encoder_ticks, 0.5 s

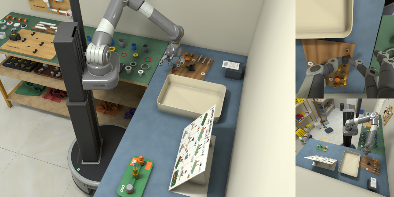R joints -75 59 -66 111 54 70 158, 530 252 116, 4 10 -99, -92 39 0, 15, tips 0 -20 175, 30 95 176, 0 19 178, -30 95 177. Torso joints 829. Base. Camera 337 -1371 1413, 0 70 -71, 100 -1 0
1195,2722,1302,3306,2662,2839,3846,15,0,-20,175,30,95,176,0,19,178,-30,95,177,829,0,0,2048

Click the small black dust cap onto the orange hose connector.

1256,2612,1249,3475,2629,2797,3663,1,0,-7,170,30,94,176,0,-2,168,-30,94,177,829,0,0,2048
